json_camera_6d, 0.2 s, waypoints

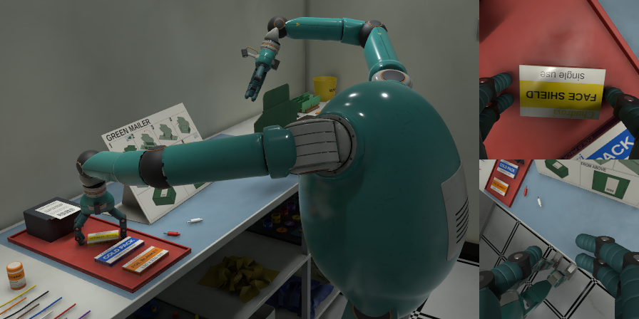R 38 -210 1667, -37 93 -6, -3 5 100, 34, tips 0 -26 145, 12 25 146, -12 25 147. L -384 213 1459, -1 86 51, 97 -11 21, 96, tips 0 57 146, 12 -56 146, -12 -56 146. Base. Camera 709, -4 -94 -34
{"right": {"position": [0.038, -0.210, 1.667], "rotation": [-0.927, -0.374, -0.009, -0.030, 0.050, 0.998], "gripper": 0.034, "thumb": [0.000, -0.026, 0.145], "index": [0.012, 0.025, 0.146], "middle": [-0.012, 0.025, 0.147]}, "left": {"position": [-0.384, 0.213, 1.459], "rotation": [-0.231, -0.495, 0.838, 0.973, -0.106, 0.206], "gripper": 0.096, "thumb": [0.000, 0.057, 0.146], "index": [0.012, -0.056, 0.146], "middle": [-0.012, -0.056, 0.146]}, "base": [0.000, 0.000, 0.000]}

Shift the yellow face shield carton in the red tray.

{"right": {"position": [0.037, -0.210, 1.667], "rotation": [-0.928, -0.372, -0.008, -0.029, 0.051, 0.998], "gripper": 0.034, "thumb": [0.000, -0.027, 0.145], "index": [0.012, 0.025, 0.146], "middle": [-0.012, 0.025, 0.146]}, "left": {"position": [-0.384, 0.211, 1.459], "rotation": [-0.231, -0.498, 0.836, 0.973, -0.125, 0.194], "gripper": 0.088, "thumb": [0.000, 0.055, 0.146], "index": [0.012, -0.050, 0.146], "middle": [-0.012, -0.051, 0.146]}, "base": [0.000, 0.000, 0.000]}
